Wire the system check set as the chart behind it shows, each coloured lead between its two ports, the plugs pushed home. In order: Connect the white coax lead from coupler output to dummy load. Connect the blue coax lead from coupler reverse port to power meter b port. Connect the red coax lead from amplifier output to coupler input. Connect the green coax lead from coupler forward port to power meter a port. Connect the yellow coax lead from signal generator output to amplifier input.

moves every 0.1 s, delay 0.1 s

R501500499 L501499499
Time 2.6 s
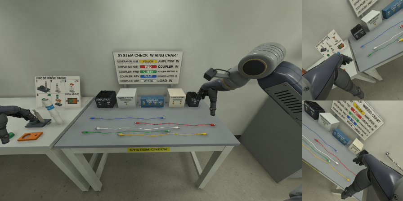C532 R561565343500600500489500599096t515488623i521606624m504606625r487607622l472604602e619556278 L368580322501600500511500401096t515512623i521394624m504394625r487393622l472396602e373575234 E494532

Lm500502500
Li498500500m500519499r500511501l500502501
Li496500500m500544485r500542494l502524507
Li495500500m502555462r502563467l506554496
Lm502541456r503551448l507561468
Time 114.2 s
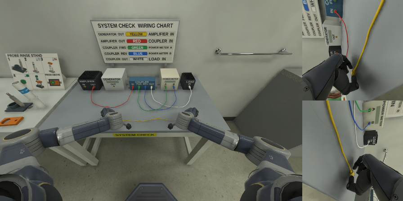C544 R573641347571571500500500600011t517528606i517566608m507543574r490540566l479539560e605599281 L425641346429571499501500400013t517472607i518433608m507456574r490460567l478461559e393588284 E500544

hold
Lt501500500i500501500
hold
Rt501504501i501496500 Lt501496500i501505500
Ri501495500 Lt501495500
Li501505500
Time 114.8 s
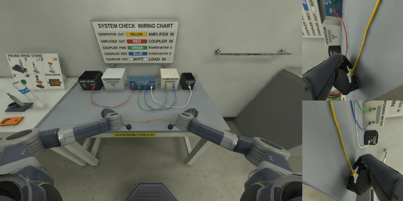C544 R574641347571571501500499600011t517529606i517566608m507543574r490540566l479539560e605600281 L425641347429571500501500400012t517472606i517434608m507456574r490460567l478461559e393589284 E500544

Rt500503500i500495500 Li500505500
Ri500495500 Li500505500
Rt501502500 L500502499t500499500i500505500
Rt501499500i500500501 Lt500498500i500505500
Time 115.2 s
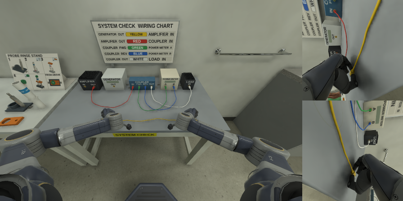C544 R573641347571571501500499600004t517533606i518560608m507543574r490540566l479539560e605600281 L425641347429571500501501400005t517467606i518439608m507456574r490460567l478461559e393589285 E500544

Rt501502498i501497498m500500499r500500499l500500499 Lt500501500i500501500
Rt501507496i501493496m500500497r500500497l500500497 Lt501497498i501504498m500500499r500500498l500499499
Rt502510495i502490495 Lt502492496i502508496m500500497r500500497l501500497
R500500499m500500497r500500497l501500497 L501501498t502489495i502510495l501499497
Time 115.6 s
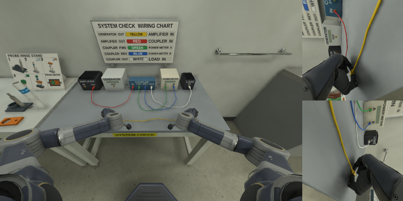C544 R573641347571571501500499600002t517534605i518559607m507543573r490540565l479539559e605600281 L425641347429571500501501400004t517467606i518441608m507456574r490460566l478461559e393589284 E500544

R498493499t501510496i502489496m500500497r500500497l501501498 L502493498m500500497r500500497
R497484499i502489495m500500497l501501498 L504484498t501490495i502511494m500500497r500500497l501500498
R495473499500498499500t501509496i502491496m500500497r500500497l500500498 L505473499500501501500t501491496i502510495m500500497r500500497l500500498e500487507
R492467499500496500500t501506497i501494497m500500497l500500498 L508467500500503501500t500495498i500506497m500500497r500500497l500500498e499483508
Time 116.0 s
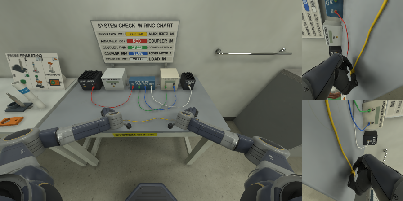C544 R573638347571571500500500600002t517534606i519558608m507543569r490540561l479540555e605599281 L426638346430571499501500400002t518466606i519441608m507456570r490460562l479460556e393588284 E500544

R488466501500492500500t501504498i500495498m500500497r500501497l500500498 L512467501500509500500t500496498i500505498m500500497r500500497l500500498e498483505
R485470503500486500500m500500497l500501498 L516471503500514500500m500500497l500499498e495482502
R483476504500482500500m500501498r500501498l500501498 L517476504500517500500m500500497r500499497l500499498
R483481504500481500500m500501498r500501498 L518480504500519500500m500500497l500499498
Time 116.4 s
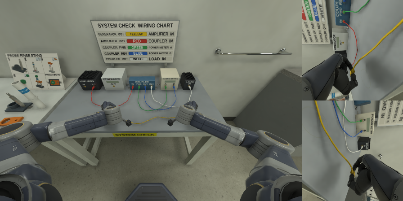C544 R568624348570571509487500599002t518534606i518558608m507543565r490540558l479541553e606593284 L431625348430571508488500401003t518466606i519441608m507456566r491460559l479460553e392580287 E500544

R484484504500481500500e509486497 L517484504500519500500t501495498i501506497m500499498
R485485505500481500500t500505498i501495497m500501499r500501499l500501499e510486496 L517484505500519500500r499499499l500499499
R484485505500481500500t500506497i501494496r499502499e510488495 L517484505500519500500t501494497i501507496
R484484505500481500500t500508496i501493495e510490494 L516485504500519500500t500495498i500506497r499499499
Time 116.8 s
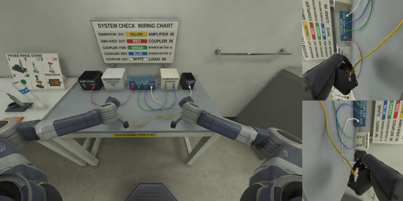C544 R560616352564570531456500590003t518534606i518558608m507545563r490541556l478542551e611586283 L439616351436570530457500409003t518466606i519441608m507455563r490459557l478459551e388572284 E500544

R484484505501481501500t501509496i502491495e510488493 L516485504500519499500t501494497i501507496r500498499
R485485504500481501500t501510495i502490495 L516484505500520499500t500492497i501508496
R485484504500480500500t501511495i502489494 L516484505500520500500t501491496i502509495
R485484505500480500500 L516485505500519500500t501490495i502510494
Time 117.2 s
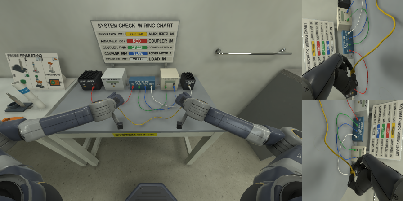C544 R552610355552571548432501573003t517534606i519558608m507545563r490543556l478542551e615580280 L447610355447570547433500426003t518466606i518441608m507455563r490457556l478458551e385567280 E500544

R485485506500481501500 L516485505500519499500t501489495i502511494
R485484506500481501500t501511494e503493497 L516484506500519499500e496480493
R485485505500481500500e505482498 L515484506500519500500t501488494i502512493
R485485506500480500500 L515485505500519500500
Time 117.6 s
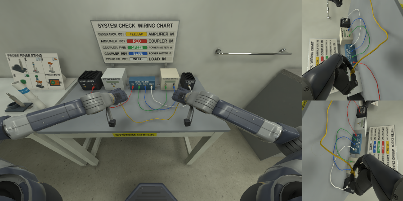C544 R544603358536571561414500550003t517534606i518558608m507545563r490543556l478542551e617574279 L455603358463571560415500448003t518466606i518442608m507455563r490457556l478458551e383558277 E500544

R486485506500480500500 L516485505500520499500
R486484506500481501500 L516484505500520499500
R485484506500481501500 L515484506500519500500e503487502
R485485506500481500500 L515485507500518500500e503506507
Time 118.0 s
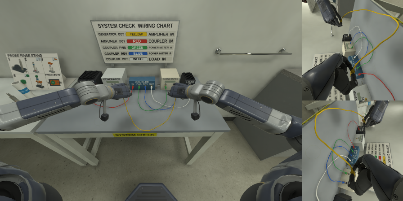C544 R537597362517571569403500523003t517534606i518558608m507545563r490543556l478542551e618567279 L462597361482571568403500475003t518466606i518442608m507455563r490457556l478458551e384550276 E500544

R486486505500482500500 L514487506500517500500e502518509
R488488504500485501500 L512489504500515500500e502519509
R493493502500491501500 L507493501500509500500e502511506
Rt501509496i502491495 Lt501490495i502510494e502503503
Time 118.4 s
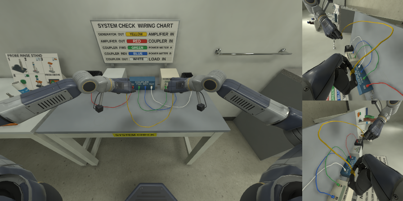C544 R531591364500571570400500500003t517534606i518558608m507545563r490543556l478542551e616567282 L469592364498571571400500498003t518466606i518442608m507455563r490457556l478458551e385556279 E500544

Rt500505497i501494496 Lt501491496i502509495
Rt500504498i501495497 Lt500495498i501506497m500500499
hold
B502505500
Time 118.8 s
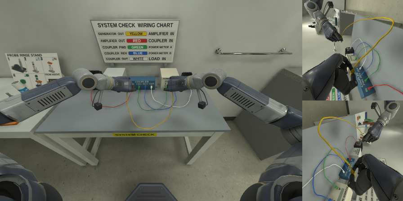C544 R531590364499571570400500498003t517534606i518559608m507545563r490543556l478542551e616567283 L469590364499571571400500499003t518466606i518442608m507455563r490457556l478458551e384555279 E500544

B506514500
B511525501
B515536502
B519546502
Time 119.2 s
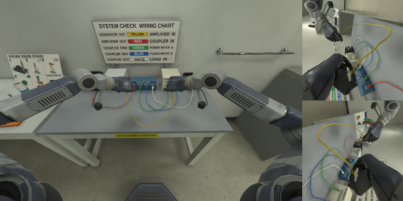C544 R530590365498571571400499499003t517534606i518559608m507545563r490543556l478542551e614567283 L468590364498571571400499498003t517466606i518442608m507455562r490457556l478458551e383555280 E500544

L497500499500501499500 B522552502
B524556502
B524558502
B524558501
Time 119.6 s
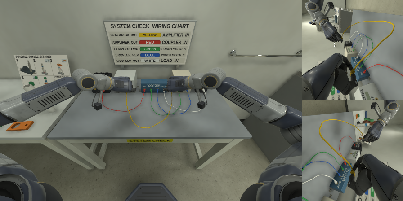C544 R531591364499571570400500498003t517534606i518559608m507545563r490543556l478542551e616567283 L469591364500571571400500499003t517466606i518442608m507455562r490457556l478458551e384556279 E500544

B523555502
B521550502
L501499499 B518542502
B514533501
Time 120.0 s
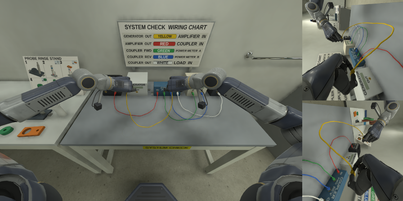C544 R531591364499571570400500499003t517534606i518559608m507545563r490543556l478542551e615567283 L469591363500571571400500499003t517466606i518442608m507455562r490457556l478458551e383556280 E500544

R504499498 B509523501
B504511500
hold
hold
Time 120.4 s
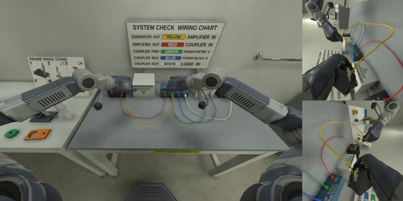C544 R532590364499571570400500499003t517534606i518559608m507545563r490543556l478542551e618567281 L469591363500571571400500499003t517466606i518442608m507455562r490457556l478458551e386555279 E500544

hold
L498500500500499500500
hold
L499500499
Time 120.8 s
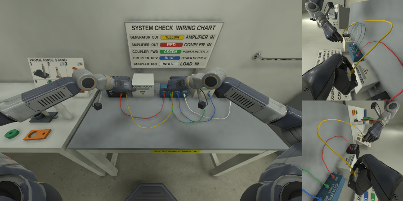C544 R531590364499571570400500499003t517534606i518559608m507545563r490543556l478542551e615567283 L468590364499571571400500499003t517466606i518442608m507455562r490457556l478458551e384555279 E500544

hold
hold
hold
hold
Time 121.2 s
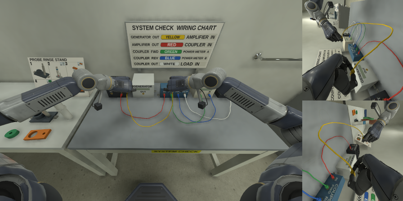C544 R531590364499571570400500499003t517534606i518559608m507545563r490543556l478542551e616567282 L469591364499571571400500499003t517466606i518442608m507455562r490457556l478458551e384555279 E500544

hold
hold
hold
hold
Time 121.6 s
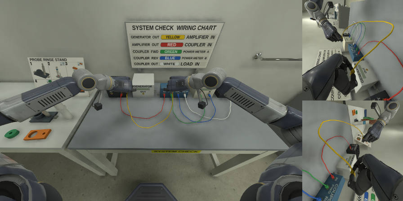C544 R531590364499571570400500499003t517534606i518559608m507545563r490543556l478542551e616567282 L469591364499571571400500499003t517466606i518442608m507455562r490457556l478458551e385555279 E500544

R494502501 L494502501
R487506504t500506497i502492495 L487506504t501492497i502508496m500500501e497508497
R477511508t500507497i502491495 L477511509t501491496i502509495e495516494
R469515510t500508497i502490495 L470516512i502510495e496522493
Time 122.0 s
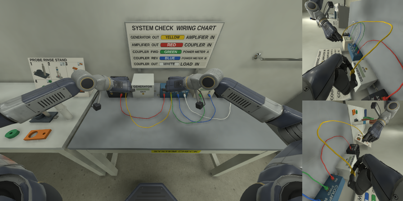C544 R528593365499571570400500499003t517534606i518558608m507545563r490543556l478542551e614568284 L466593365499571571400500498003t517466606i518442608m507455562r490457556l478458551e383558278 E500544

R465518512500501500500t500509496i501489494 L465519514500501500500e496527491
R463516514 L463516515e498524493
R463517513i502490494 L463517515
R463518512t501512495i502488493 L463519514
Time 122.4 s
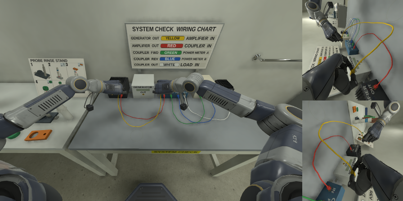C544 R514601371500571570400500500003t517534606i518558608m507545563r490543556l478542551e605569295 L452601371500570571400500499003t517466606i519442608m507455563r490457556l478458551e382569274 E500544

R463518513t502513493i503486491 L463518515
R464518513501501500500t502515492i503485490e466506520 L463518515e504515502
R464518513t503517491i504483489e466505518 L465518515500501501500e505511505
R466519514t503519489i504482487 L467518515e507511508
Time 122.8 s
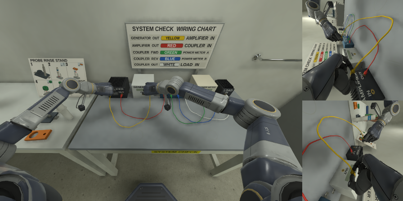C544 R498609378500571570400500500003t517534606i519558608m507545563r490543556l478542551e591572305 L435609378500570571400500500003t517466606i519442608m507455563r490457556l478458551e383578273 E500544

R476520516i503482487 L476519517
R487520518 L486519519500500500500
R496519517 L495518518
R500514514 L500514514
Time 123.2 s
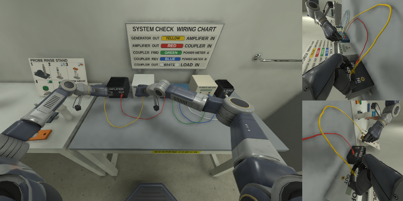C544 R487618385501571570400500501003t517534607i519558608m507545563r490543556l478542551e579576310 L425618386501571571400500501003t517466606i519442608m507455563r490457556l478458551e387583277 E500544

R501508508t502517491i503483489 L501508508
R501502503t502513494i503487492m500500499 L500502503
Rt501508496i501491494r500501499
hold
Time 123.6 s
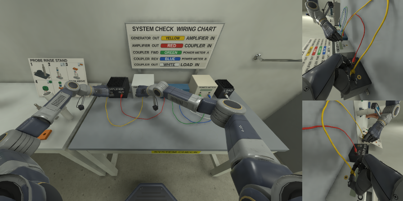C544 R486622389500571571400500500003t516534607i518558608m507545563r490543556l478542551e575578310 L424623390501571571400500501003t517466606i519442608m507455563r490457556l478458551e390585281 E500544

hold
Rm500500501
hold
hold
R501500498
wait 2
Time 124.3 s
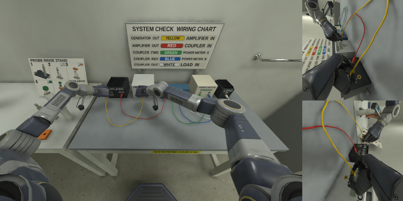C544 R487622390500571571400500500003t517534607i518558608m507545563r490543555l478542551e576578310 L424623390500571571400500501003t517466606i519442608m507455563r490457556l478458551e390585281 E500544

hold
R501505500 L502505501
R500512502499500500500 L502512503499501500500
R500518504 L502518504
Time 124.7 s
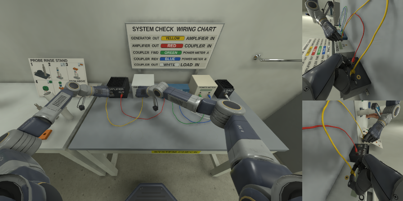C544 R487624390500571570400500500003t517534607i518558608m507545563r490543555l478542551e575579310 L424624391501571571400500501003t517466606i519442608m507455563r490457556l478458551e391586281 E500544

R500519505499499500500 L502519505499501500500e509504510
R500516505 L501515506
R500509506 L501509507
R501504504 L502504505
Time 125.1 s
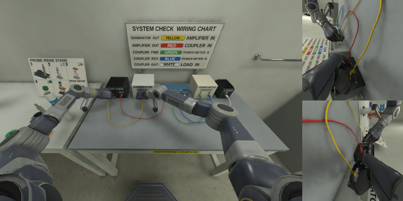C544 R486632393500572569400500499003t517533607i518558608m507545563r490543555l478542551e572583310 L424632394501572570400500502003t517466606i519442608m507455563r490457556l478458551e394587285 E500544

R501501501
hold
hold
hold
R500498501499499500500 L500499501
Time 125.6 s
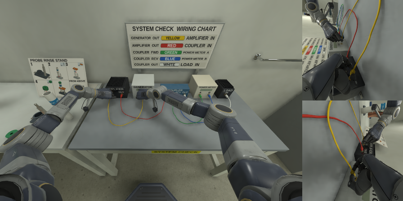C544 R486633394500572569400500500003t517533607i518558608m507545563r490543555l478542551e570584310 L424632395501572570400500502003t517466606i519442608m507455563r490457556l478458551e396588287 E500544

R500498503 L500498503
R500498503499499501500 L501498504
R501499503 L501499504
R501499503500499500500 L501499503500501500500
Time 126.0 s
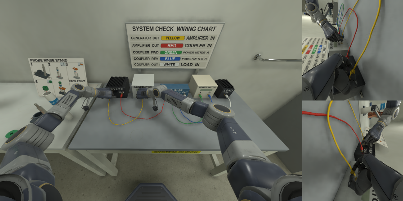C544 R486632395499573568400500498003t517533607i518558608m507545563r490543555l478542551e569585310 L424632396502572570400500502003t518466606i519442608m507455563r490457556l478458551e397587288 E500544

R501499502 L501498503t502490496i502510494
R501499502501499500500t501511495i502489493r500500501 L501498503t502488494i502512492
R502500503t501513494i503487492 L501499504500501500500t502486493i502514491
R502499503500499500500t501515493i503486491 L501500504500502500500t501484492i501515490
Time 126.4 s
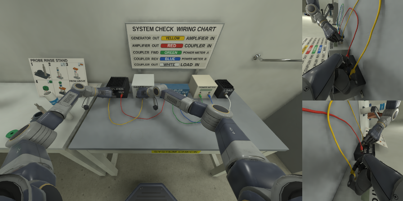C544 R486632397498573569400500497003t518533607i518558607m507545563r490543556l478542551e568585311 L424632398502572569400500503003t519466606i521442608m507455563r490457556l478458551e399587291 E500544

R502499503500499500500t501517491i504484490 Lt501482491i501517489
Rt501519490i504483489 L499499503t501480489i504518488
R502500503t501519489i504482488
hold
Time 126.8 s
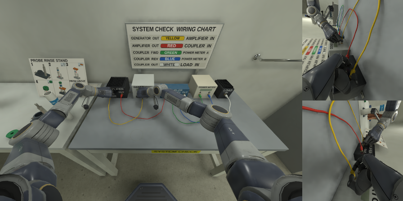C544 R486632397497573568400500495003t518533607i518558607m507545563r490543556l478542551e567586311 L424632399504572569400500505003t520466606i519442608m507455563r490457556l478458551e399587292 E500544

hold
R502500503501499500500 L501500503500498501500
R503500503501498500500 L501500504501497500500
R503500504502499500500 L501500504501497500500
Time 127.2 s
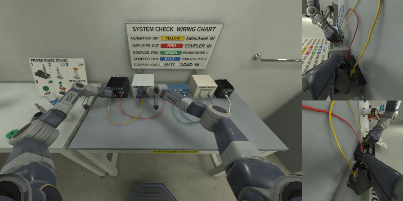C544 R486632398496572569400500494003t518533607i519558607m507545563r490543556l478542551e567586311 L424632399503572569400500504003t520466606i519442608m507455563r490457556l478458551e399587292 E500544

R502500505502500500500 L500500505
R502500505503500500500 L500500506
R502500506e498498501 L500499507
R502500507503500500500 L500499507
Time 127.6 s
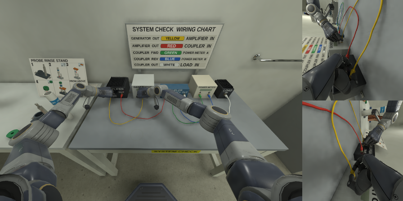C544 R486633398495570571400500493003t519533607i519558607m507545563r490543556l478542551e567587311 L424632400502572570400500502003t520466606i519442608m507455563r490457556l478458551e399587293 E500544

R502499507 L500499508
R503499507503501500500 L500500507
R503499508503501500500 L500500506
R503499508503500500500 L500500507t499481489
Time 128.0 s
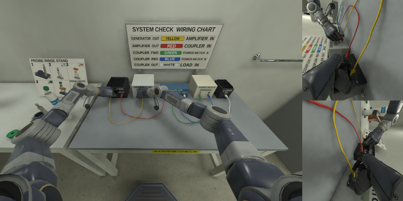C544 R486633399495569573400500493003t520533606i519558607m507545563r490543556l478542551e567587311 L424632401501572570400500502003t521466606i519442607m507455563r490457556l478458551e400587294 E500544

R503499508503500500500
L500500507
hold
hold
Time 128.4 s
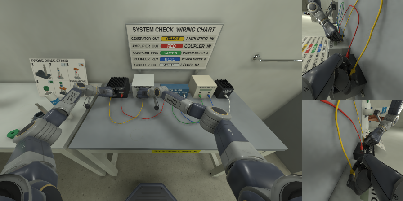C544 R486633400495566575400501493003t520533606i519558607m507545563r490543556l478542551e567587311 L424632401502572570400500502003t521467606i519442607m507455563r490457556l478458551e401586294 E500544

hold
R502500502 L500500504
R502500500t498520489 L500500501
R502500498 L500500499
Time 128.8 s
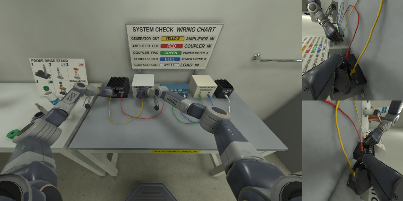C544 R486632400495566575400501493003t520533607i519558607m507545563r490543556l478542551e567587311 L424632401502572570400500502003t521467606i519442607m507455563r490457556l478458551e401587294 E500544

R502500497 L501500497
R502500497
hold
R502499498
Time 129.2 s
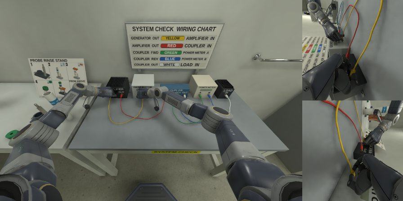C544 R486633398495566575400501493003t518534607i518558608m507545563r490543556l478542551e569587309 L424632399501571570400500502003t520466606i519442608m507455563r490457556l478458551e399587291 E500544

hold
Rt499515492i503485491 Lt500485492i503514492
Rt500505497i501494497 Lt500495498i501505498
Rt501499500i500501500 Lt500501500i500499500
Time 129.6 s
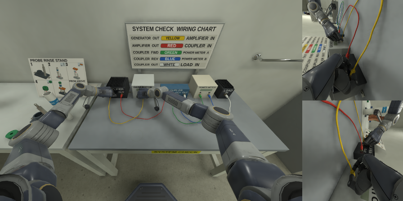C544 R486633398495566575400501493003t518534607i518558608m507545563r490543556l478542551e569587309 L424632399501572570400500502003t520466607i518442608m507455563r490457556l478458551e399587291 E500544

Rt501497501i499502500 Lt500503501i500498500
Rt501496502i500504500 Lt501504500i500496500
Rt500495501i499504499 Lt501505501i500496499
Rt499495500i499507500m500499505r500498503l500498503 Lt499505501i499493500m500501505r500502504l500502504
